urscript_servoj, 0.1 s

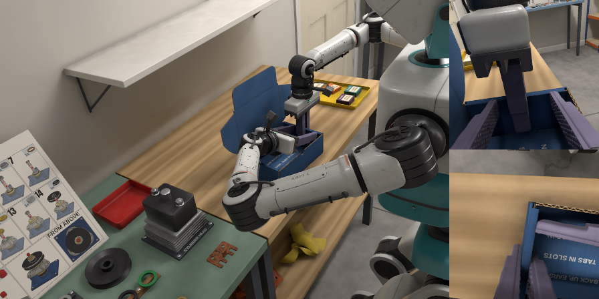R joints 91 33 -97 103 -91 83 -103, 443 -114 28, 1 2 -100, 11 99 2, 9. L joints 68 33 -88 91 -40 37 -79, 436 -95 70, -11 -93 -34, -99 12 0, 74. Torso joints 292. Base. Camera -83 849 761, 56 -61 -56, -79 -59 -15
servoj([1.5875, 0.5726, -1.6888, 1.8009, -1.5879, 1.4419, -1.7987]) # right
rq_move(237) # right
servoj([1.1839, 0.5692, -1.5399, 1.5949, -0.6938, 0.6424, -1.3787]) # left
rq_move(107) # left
set_torso([0.292])
set_base([0.000, 0.000, 0.0000])

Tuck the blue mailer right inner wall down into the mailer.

servoj([1.5867, 0.5553, -1.6912, 1.7807, -1.5814, 1.4540, -1.8029]) # right
rq_move(207) # right
servoj([1.1863, 0.5647, -1.5409, 1.5917, -0.6937, 0.6471, -1.3779]) # left
set_base([0.000, 0.000, 0.0003])
